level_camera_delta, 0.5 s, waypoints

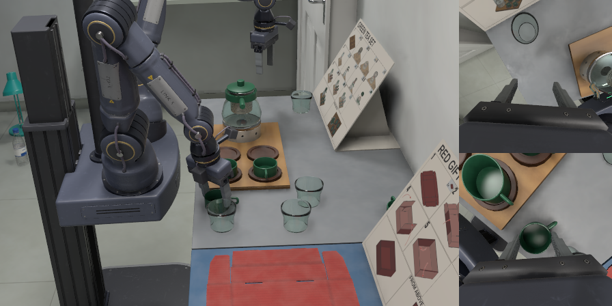R -62 842 1331, 14 98 15, 74 0 -67, 63. L 90 719 1913, 0 100 0, -45 0 -89, 74. Base. Camera 871, -2 48 88, 100 3 0

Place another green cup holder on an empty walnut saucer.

R512447522500515500492 L500500500 B500500500
